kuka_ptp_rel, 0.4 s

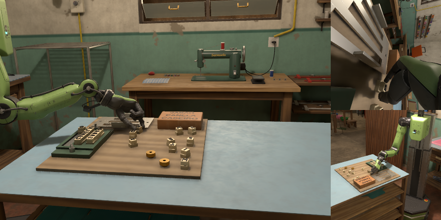R joints 7 10 100 -51 -47, 578 -271 35, 42 -58 -70, 81 58 0, 15, tips 15 25 124, 15 68 126, 7 44 74, -10 40 66. Torso joints 734. Base. Camera 431 -1369 407, 21 94 -27, 97 -23 -3

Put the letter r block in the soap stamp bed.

PTP_REL {A1 -0.03, A2 -0.08, A3 -0.11, A4 0.19, A5 -0.53}
GRIP(8.0)
SET_thumb({thumb_x -0.2, thumb_y 4.9, thumb_z 0.0})
SET_index({index_x 0.5, index_y -6.4, index_z 0.0})
